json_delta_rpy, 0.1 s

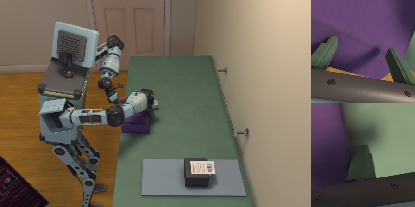R 560 -21 56, 18 12 -98, 98 5 19, 0. L 351 -6 110, 49 -24 -83, 14 -93 35, 80. Base. Camera 570 -1557 1435, 0 77 -64, 100 -1 -1

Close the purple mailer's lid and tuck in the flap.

{"left": {"position": {"x": 4.9, "y": 1.1, "z": 1.6}, "rotation": {"roll": 0.1, "pitch": -0.2, "yaw": -0.9}}}
